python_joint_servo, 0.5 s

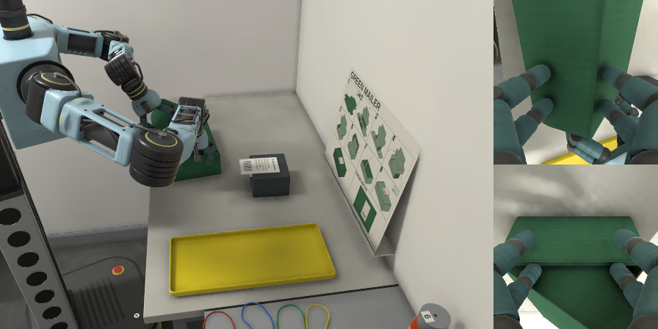R joints 66 62 -86 120 78 -61 -109, 407 -147 868, 9 34 -94, -97 24 0, 70, tips 18 -43 131, 19 43 131, -19 43 130, -19 -44 131. L joints 68 16 -86 123 44 -99 -93, 365 -40 936, 42 -11 -90, 87 -22 44, 46, tips 18 31 131, 19 -31 131, -19 -31 131, -19 32 131. Torso joints 704. Base. Camera 31 -1159 1615, 39 71 -59, 87 -49 -1
right.servo_j([1.156, 1.083, -1.508, 2.101, 1.358, -1.063, -1.899])
right.gripper.move(0.070)
right.move_thumb(0.018, -0.043, 0.131)
right.move_index(0.019, 0.043, 0.131)
right.move_middle(-0.019, 0.043, 0.130)
right.move_ring(-0.019, -0.044, 0.131)
left.servo_j([1.184, 0.272, -1.499, 2.146, 0.776, -1.727, -1.632])
left.gripper.move(0.046)
left.move_thumb(0.018, 0.031, 0.131)
left.move_index(0.019, -0.031, 0.131)
left.move_middle(-0.019, -0.031, 0.131)
left.move_ring(-0.019, 0.032, 0.131)
torso.move(0.704)
base.move(0.000, 0.000, 0.000)

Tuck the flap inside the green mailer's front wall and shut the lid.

right.servo_j([1.152, 1.072, -1.514, 2.087, 1.353, -1.067, -1.898])
right.move_thumb(0.018, -0.044, 0.131)
right.move_middle(-0.019, 0.044, 0.131)
right.move_ring(-0.019, -0.043, 0.131)
left.servo_j([1.188, 0.280, -1.606, 2.157, 0.565, -1.667, -1.579])
left.gripper.move(0.045)
left.move_thumb(0.018, 0.030, 0.131)
left.move_ring(-0.019, 0.031, 0.131)
